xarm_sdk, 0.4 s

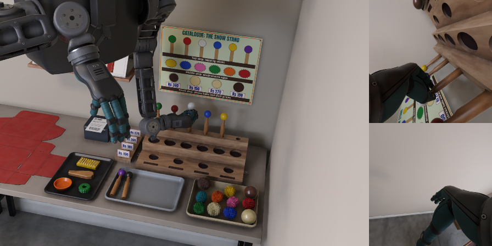R 422 -201 668, 0 0 -100, 100 0 0, 96, tips 15 -12 123, 21 106 124, 4 106 125, -13 107 122. L -39 527 210, -43 90 4, -90 -43 3, 8, tips 15 -38 125, 21 -62 127, 4 -60 127, -10 -40 66. Base. Camera 1091 -641 1170, -60 60 -53, 68 73 7
right.set_servo_cartesian([421.8, -200.5, 667.7, -180.0, 0.0, 90.0])
right.set_gripper_position(850)
right.move_thumb(14.9, -12.0, 123.1)
right.move_index(21.1, 105.7, 124.2)
right.move_middle(3.9, 106.3, 125.3)
right.move_ring(-12.5, 106.7, 121.6)
left.set_servo_cartesian([-38.7, 526.6, 210.0, 37.4, 87.0, 152.8])
left.set_gripper_position(74)
left.move_thumb(14.6, -37.6, 125.0)
left.move_index(21.5, -62.0, 126.9)
left.move_middle(3.9, -60.1, 127.3)
left.move_ring(-9.9, -40.3, 66.1)
base.move(0.0, 0.0, 0.0)

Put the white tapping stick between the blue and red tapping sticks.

left.set_servo_cartesian([-38.9, 526.8, 190.5, 37.3, 87.0, 152.7])
left.set_gripper_position(0)
left.move_thumb(14.2, -44.9, 122.9)
left.move_index(21.3, -58.3, 126.1)
left.move_middle(3.7, -56.5, 126.1)
left.move_ring(-9.9, -40.3, 65.7)
base.move(-0.2, -0.1, 0.0)
